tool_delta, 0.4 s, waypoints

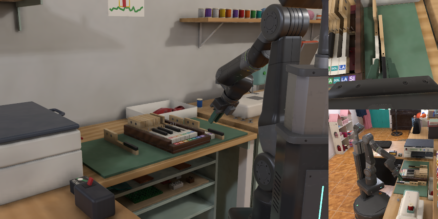R 209 385 1400, -38 80 46, 77 0 63, 20. Base. Camera 469, 0 24 97, 100 0 0

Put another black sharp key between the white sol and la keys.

R486500538500500500500 B500500500
